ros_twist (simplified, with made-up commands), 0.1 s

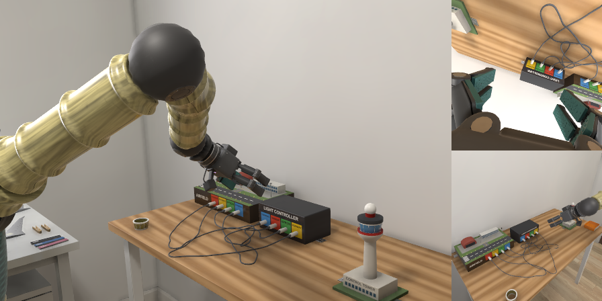R 687 -420 208, 72 -23 -65, 24 97 -7, 112. Camera -357 -1248 594, 74 64 -21, 65 -76 -5

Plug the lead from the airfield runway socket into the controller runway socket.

twist: {linear: {x: -0.012, y: 0.005, z: 0.014}, angular: {x: -0.04, y: -0.11, z: 0.01}}
gripper: {position: 0.112}
